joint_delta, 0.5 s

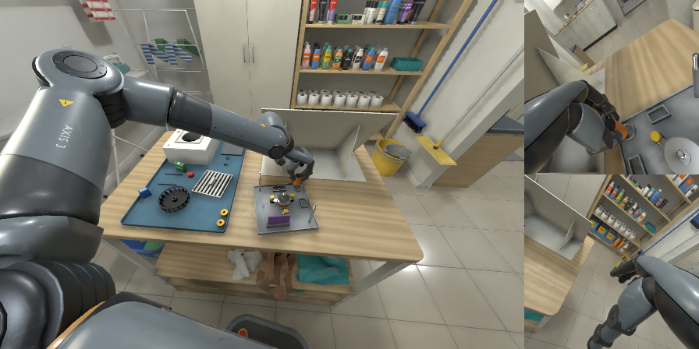R joints 6 81 52 104 -94 111 -172, 380 -420 371, 1 0 -100, 100 0 1, 96, tips 17 -13 122, 29 106 123, 6 107 125, -18 107 121. L joints 102 55 -107 108 100 -26 6, 573 3 70, -1 0 -100, -46 89 0, 16, tips 17 -30 123, 25 -61 125, 6 -62 125, -13 -42 57. Torso joints 596. Base. Head 15 45. Camera 128 19 513, 68 18 -71, 25 -97 0

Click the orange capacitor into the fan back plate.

Rt500500500i500500500m500500500r500500500 L507491483505464519551485t504470488i499515494m500515493r500500500 B500500500
